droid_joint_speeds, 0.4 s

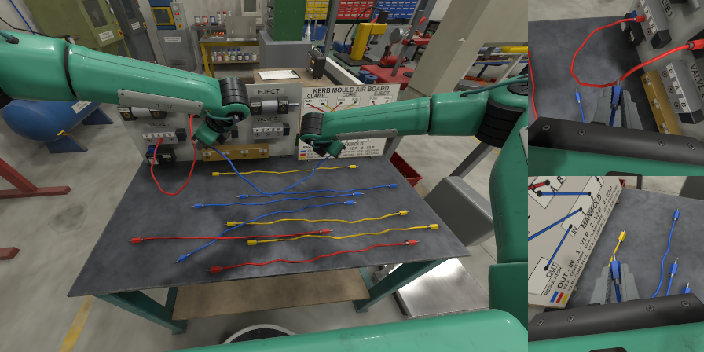R joints 107 36 -121 98 -117 93 -56, 674 -326 936, 34 -62 -71, -88 -48 1, 15. L joints 119 17 -116 98 -96 97 -39, 630 131 1036, 37 54 -75, 89 -43 13, 15. Torso joints 570. Base. Head -6 44. Camera 138 -9 1364, 71 -7 -70, -10 -100 0

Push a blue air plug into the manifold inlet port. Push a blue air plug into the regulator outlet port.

[-0.05, -0.39, 0.11, -0.06, -0.04, -0.11, -0.16, 1.00, 0.23, 0.62, 0.03, 0.26, -0.31, -0.37, -0.75, 1.00, -0.001, 0.000, 0.000, 0.000, 0.00, 0.00]
